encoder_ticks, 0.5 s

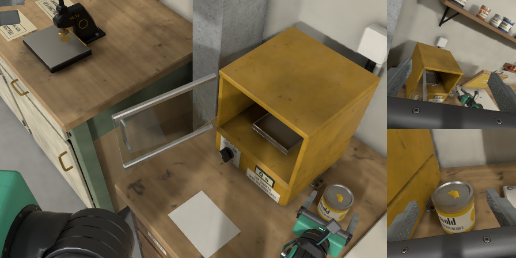R joints -29 19 47 108 -136 20 -10, 376 -718 101, 84 -50 -21, -51 -86 -1, 97. L joints 66 16 -32 131 -119 66 43, 445 -59 585, 34 -94 -7, -89 -35 30, 110. Torso joints 763. Camera -135 -410 983, 64 5 -77, 7 -100 0
1719,2266,2585,3273,506,2279,1931,97,2803,2229,1683,3536,697,2804,2539,110,763

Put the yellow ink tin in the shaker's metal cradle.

1698,2281,2563,3253,537,2236,1915,97,2803,2229,1683,3536,697,2804,2539,110,763
